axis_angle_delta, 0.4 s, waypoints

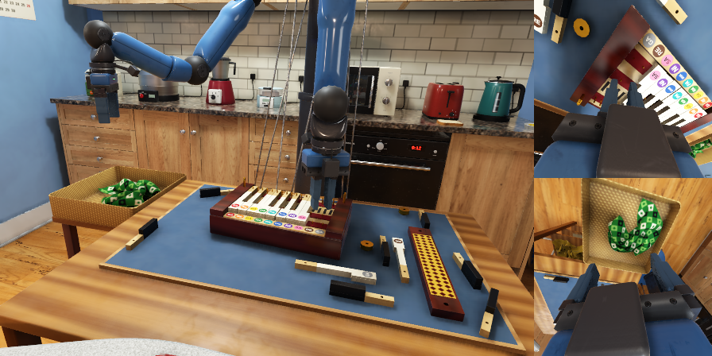R 622 -159 227, 0 0 -100, -50 -87 0, 94. L 341 448 95, 0 0 -100, 87 -48 0, 21. Base. Camera 886 913 401, -60 -73 -33, -78 63 3

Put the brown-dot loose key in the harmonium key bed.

right position: 0.0 0.0 0.0
left position: -1.9 5.4 0.1; rotation: 0.00 0.00 1.00 47.7
base: 0.0 0.0 0.0
